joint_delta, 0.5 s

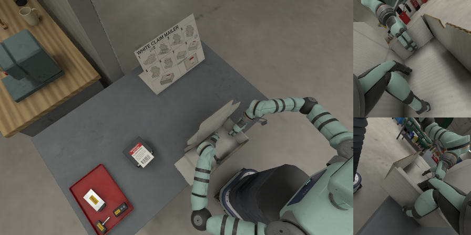R joints 64 44 -48 101 106 -80 -5, 486 -50 828, 0 -1 -100, 5 100 -1, 29, tips 13 21 103, 17 63 105, 3 63 105. L joints 58 47 -44 99 100 -73 -3, 523 91 813, 1 -3 -100, -29 96 -3, 81, tips 14 8 102, 18 -89 104, 3 -90 105. Torso joints 174. Base. Camera 462 416 1887, 27 -24 -93, -65 -76 0

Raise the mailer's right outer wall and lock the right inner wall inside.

R446510547505519548425484t500509498i500489498m500493499 L497493492486500496488490t495498500i500500500m503511502 T499 B500500500
